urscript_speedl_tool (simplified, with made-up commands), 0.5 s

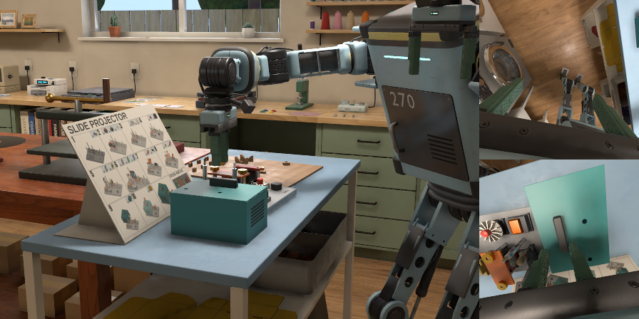R -47 312 1412, 1 100 0, -38 0 -92, 33. L 382 84 1166, 0 100 0, -56 0 83, 110. Base. Camera 1282, 0 22 98, 100 0 0

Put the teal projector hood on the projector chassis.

right: speedl(in_tool([0.007, 0.009, 0.011, 0.01, -0.01, 0.00]), a=5)
right: rq_move(179)
left: speedl(in_tool([0.000, 0.000, 0.000, 0.00, 0.00, 0.00]), a=5)
left: rq_move(0)
set_base([0.000, 0.000, 0.000])
